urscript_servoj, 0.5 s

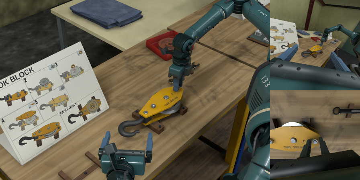R joints 107 40 -117 107 -83 71 71, 442 -171 88, 1 0 -100, -13 -99 0, 28. L joints 14 47 18 95 -53 86 -54, 438 320 260, 28 -96 -7, -95 -29 7, 110. Torso joints 413. Base. Camera 140 946 996, 31 -71 -63, -91 -40 0
servoj([1.8617, 0.6968, -2.0453, 1.8692, -1.4487, 1.2348, 1.2345]) # right
rq_move(191) # right
servoj([0.2528, 0.8246, 0.3114, 1.6592, -0.9191, 1.5034, -0.9497]) # left
rq_move(0) # left
set_torso([0.413])
set_base([0.000, 0.000, 0.0000])

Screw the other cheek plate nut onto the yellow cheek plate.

servoj([1.8257, 0.7090, -2.0015, 1.8670, -1.4695, 1.2635, 0.0808]) # right
servoj([0.2534, 0.8245, 0.3105, 1.6588, -0.9196, 1.5032, -0.9499]) # left
set_base([0.000, 0.000, -0.0001])
